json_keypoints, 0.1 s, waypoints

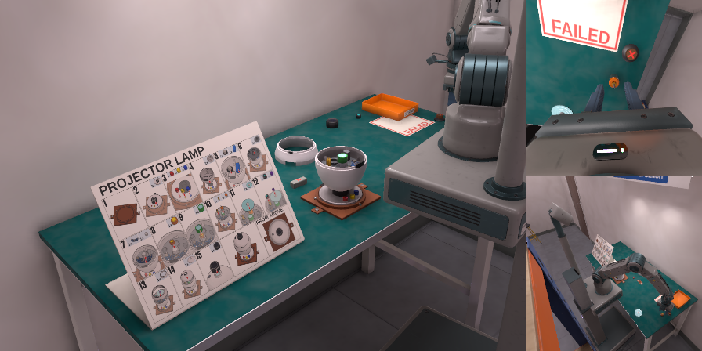R 319 -446 67, -1 0 -100, 16 -99 0, 38. Base. Camera -411 1208 790, 61 -63 -48, -74 -67 -5
{"arm": {"points": [319.5, -446.6, 187.2, 313.9, -417.8, 67.4, 323.3, -474.7, 67.1]}, "base": [0.0, 0.0, 0.000]}

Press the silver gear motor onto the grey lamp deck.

{"arm": {"points": [317.3, -446.0, 174.1, 312.9, -417.8, 54.1, 322.4, -474.7, 54.2]}}
